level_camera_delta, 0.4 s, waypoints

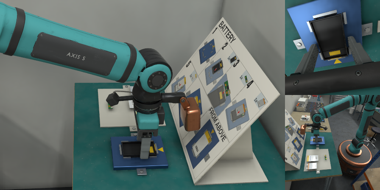R 51 686 817, 0 100 0, -13 0 99, 61. Camera 716, 4 54 84, 100 -7 0

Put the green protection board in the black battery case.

R469474564
